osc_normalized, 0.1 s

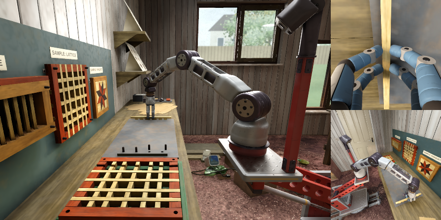R 776 -536 885, 0 0 -100, 0 100 0, 9, tips 19 -11 146, 18 13 146, -18 13 146, -18 -12 146. Camera 657 808 1245, 1 -97 -23, -100 -1 0

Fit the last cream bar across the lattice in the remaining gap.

[0.000, 0.000, 0.019, 0.000, 0.000, 0.000, 1.00, 0.000, 0.000, 0.000, 0.000, 0.000, 0.000, 0.000, 0.000, 0.000, 0.000, 0.000, 0.000]
